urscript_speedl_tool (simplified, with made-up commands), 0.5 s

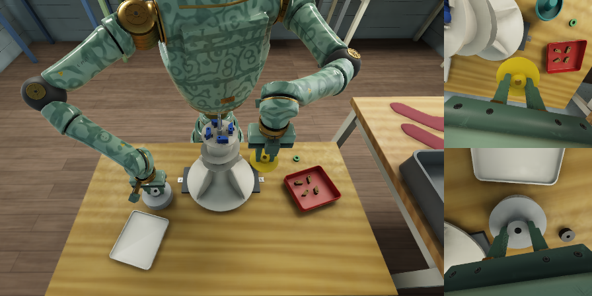R -257 739 336, -1 100 1, -100 -1 -2, 38. L 120 504 332, 2 100 0, 100 -2 -1, 28. Base. Camera 794, -1 81 59, 100 1 0

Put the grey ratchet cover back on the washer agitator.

right: speedl(in_tool([-0.001, -0.001, 0.000, 0.00, 0.00, 0.00]), a=5)
right: rq_move(189)
left: speedl(in_tool([0.030, -0.098, -0.212, -0.01, 0.01, -0.02]), a=5)
left: rq_move(255)
set_base([0.000, 0.000, 0.000])
